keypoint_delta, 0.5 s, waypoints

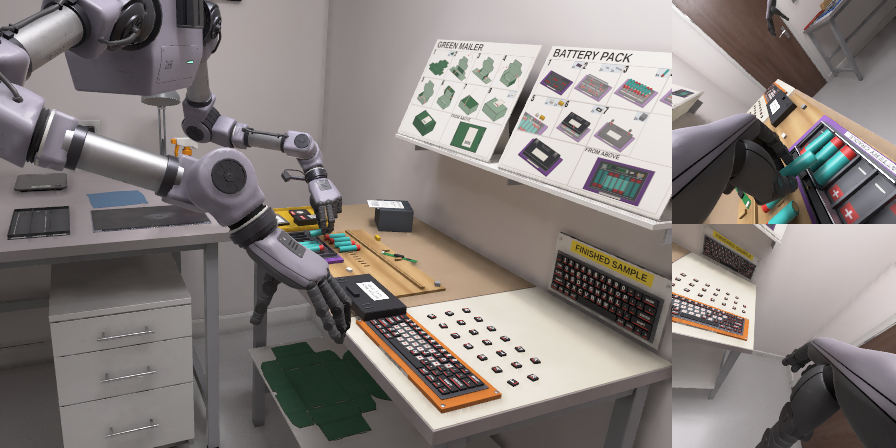R -29 377 696, 0 100 0, 100 0 -10, 96, tips 15 -12 123, 26 105 124, 5 106 125, -16 106 122, -40 102 103. L -3 516 1497, 17 98 -8, -35 13 93, 13, tips 15 -32 125, 22 -61 125, 5 -60 125, -12 -42 56, -28 -39 51. Base. Camera 593, 2 32 95, 100 -6 0

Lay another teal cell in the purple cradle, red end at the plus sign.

R500500500500500500500500500t500500500 L433515528534491456524488481t501487496i500506498m500506497r500501500l500500500 B500500500
